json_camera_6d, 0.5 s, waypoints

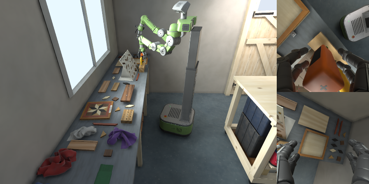R -13 -804 2302, -36 64 68, -21 -76 61, 122, tips 19 -69 147, 18 69 146, -18 69 147, -18 -69 147. L 57 -477 2253, 5 86 51, 65 36 -67, 70, tips 19 43 146, 18 -43 146, -18 -43 146, -18 43 147. Base. Camera 1729, -5 -86 -51
{"right": {"position": [-0.013, -0.804, 2.302], "rotation": [-0.909, -0.075, -0.409, -0.211, -0.764, 0.609], "gripper": 0.122, "thumb": [0.019, -0.069, 0.147], "index": [0.018, 0.069, 0.146], "middle": [-0.018, 0.069, 0.147], "ring": [-0.018, -0.069, 0.147]}, "left": {"position": [0.057, -0.477, 2.253], "rotation": [0.759, -0.363, 0.540, 0.649, 0.360, -0.670], "gripper": 0.070, "thumb": [0.019, 0.043, 0.146], "index": [0.018, -0.043, 0.146], "middle": [-0.018, -0.043, 0.146], "ring": [-0.018, 0.043, 0.147]}, "base": [0.000, 0.000, 0.000]}

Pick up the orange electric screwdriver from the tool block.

{"right": {"position": [-0.013, -0.804, 2.303], "rotation": [-0.909, -0.075, -0.409, -0.211, -0.765, 0.609], "gripper": 0.122, "thumb": [0.019, -0.069, 0.147], "index": [0.018, 0.069, 0.147], "middle": [-0.018, 0.069, 0.147], "ring": [-0.018, -0.069, 0.146]}, "left": {"position": [0.059, -0.456, 2.266], "rotation": [0.759, -0.362, 0.541, 0.649, 0.366, -0.667], "gripper": 0.070, "thumb": [0.019, 0.043, 0.146], "index": [0.018, -0.043, 0.146], "middle": [-0.018, -0.043, 0.147], "ring": [-0.018, 0.043, 0.147]}, "base": [0.000, 0.000, 0.000]}
